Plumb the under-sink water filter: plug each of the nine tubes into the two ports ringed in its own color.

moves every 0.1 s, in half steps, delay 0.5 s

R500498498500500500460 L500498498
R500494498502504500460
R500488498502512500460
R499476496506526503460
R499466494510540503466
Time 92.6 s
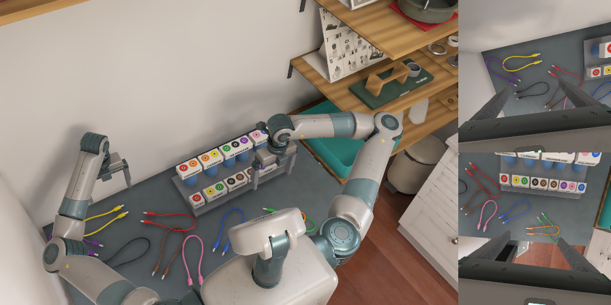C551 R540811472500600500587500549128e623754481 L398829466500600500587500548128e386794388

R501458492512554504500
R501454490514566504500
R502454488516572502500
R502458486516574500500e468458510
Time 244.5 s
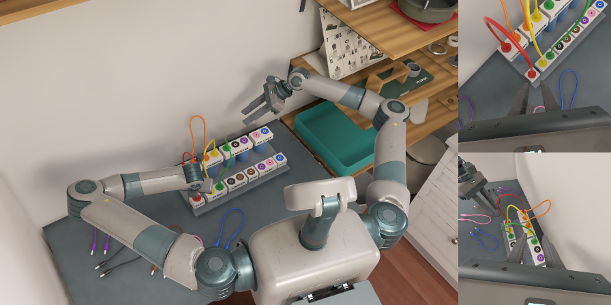C551 R520805538431573501499499600040e644758500 L470850478503596527599501484031e400762415

R633460439 L400498432448536527500e518484533
R633460443498500500500 L398500432450536530500e521488537
R630462447 L396502434453536532500e521496537
R617466453 L394508431455534534500e520504533
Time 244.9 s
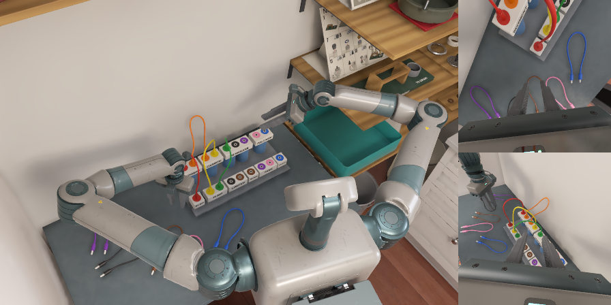C551 R539795523431571515520499598040e667751488 L452850466498600494593500463031e398756412

R600470463e563512422 L392512431457534537500e518510531
R572480473 L390520431461534537500e516518528
R549484482 L390528433465534538500
R526494489 L394544435469532538500
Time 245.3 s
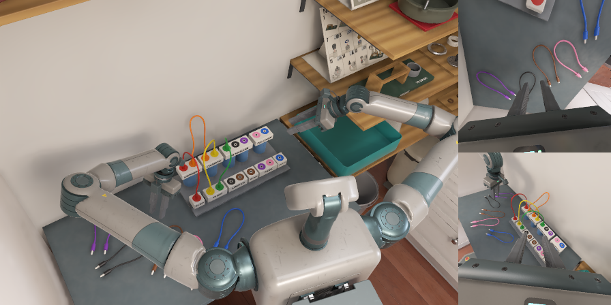C551 R563788513431570516522499598040e688751470 L434850454477591467582500443031e401753416

L403558441471528534500
L423566453478524529500
L446570467485518524500
L470560480490514517500
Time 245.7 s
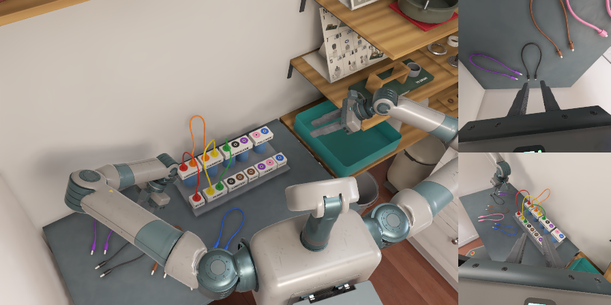C551 R578784508431570516522499598040e698753458 L415853442450573454568500427031e403756420

L487544490494508511500e523538527
L497522496
L498508498500502502500
L500502498
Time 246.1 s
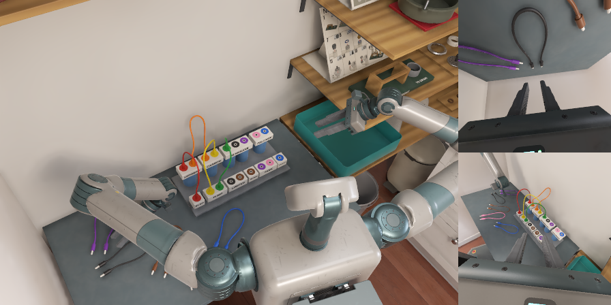C551 R579784507431571515522500598040e699754457 L400865433431555453556500417031e405766423

hold
hold
hold
hold
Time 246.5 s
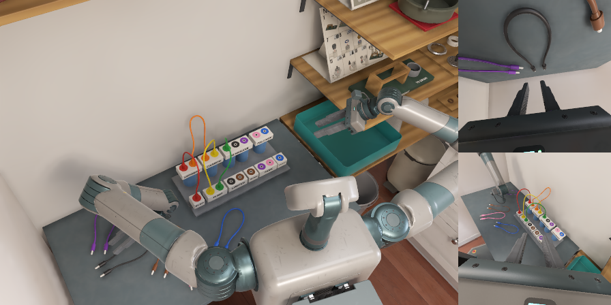C551 R579784507431571515521500598040e699753457 L398870432427550454553500415031e408771427

R498498498
hold
R498498500
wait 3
L491504493
L482512487500502500500e489520480
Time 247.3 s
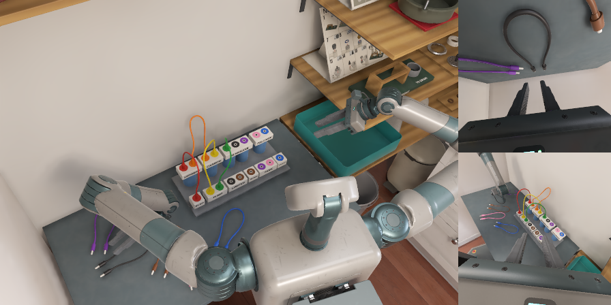C551 R579784508431571515521500598040e698753457 L399871432427550454553500415031e408771427

R499498496 L469526478500504500500e479532463
L459538472500508500500e474542452
L454546470e476546450
L455550472500506500500e483542459
L465548477e490540468
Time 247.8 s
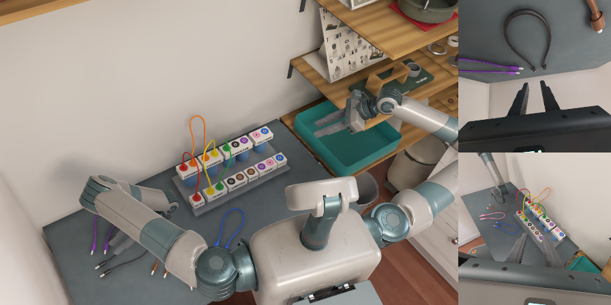C551 R579784508431571515521500598040e698753457 L398871432427550454553500415031e407772426

L476544483e496544473
L485536488
L493524493
L498512498
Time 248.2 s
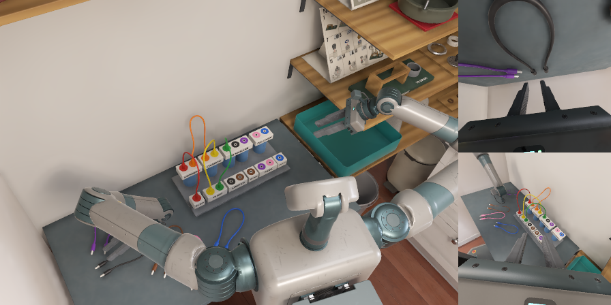C551 R579784507431571515521500598040e698754457 L391878428425550456550500413031e403780417

hold
hold
L500500498502500500469
hold
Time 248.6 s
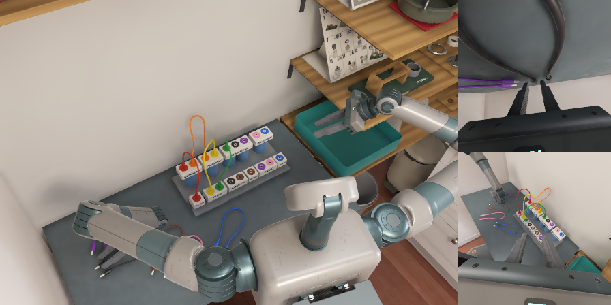C551 R579784508431571515521500598040e698753457 L386886425425550457549500413031e403786413

hold
L500498498
hold
hold
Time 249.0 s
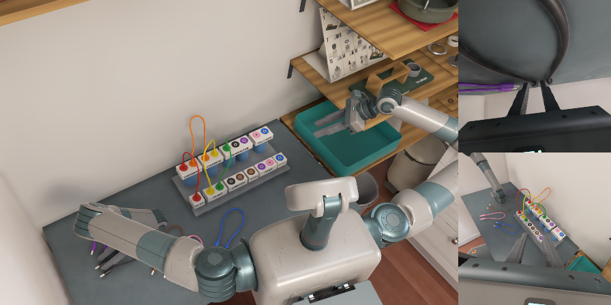C551 R579784508431571515521500598040e698753457 L386887425425550457549500413030e403787413

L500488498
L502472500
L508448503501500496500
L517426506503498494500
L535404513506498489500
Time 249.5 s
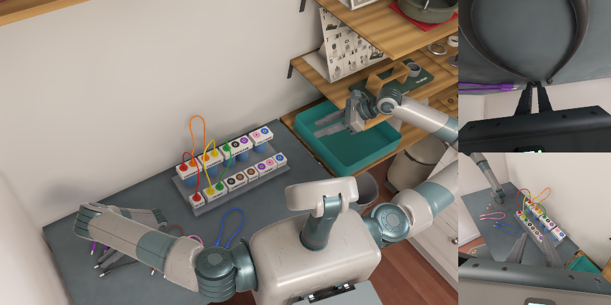C551 R579784508431571515521500598040e698753457 L386887425424550458549500413013e403787413

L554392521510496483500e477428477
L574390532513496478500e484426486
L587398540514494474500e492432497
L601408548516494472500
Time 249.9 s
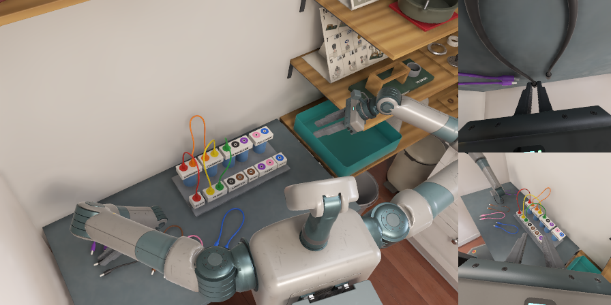C551 R579784508431571515521500598040e698753457 L388879426425552458549500413014e400781411

L608418553518494470500
L613428558518494468500
L617434560521494466500
L621442563521492464500e514464528
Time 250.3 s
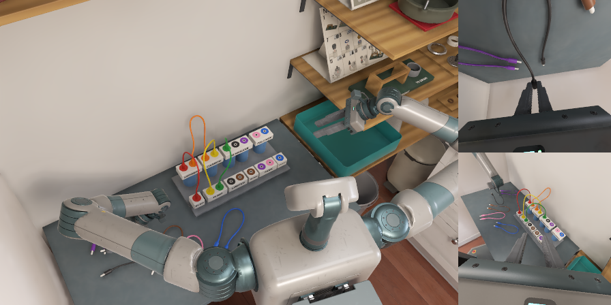C551 R579784507431571515521500598040e698753457 L400860431434564461551500414013e396768407

L622446567523492465500e516468530
L624450569523494463500e516472530
L623452573525494463500e520476533
L625456575525494463500
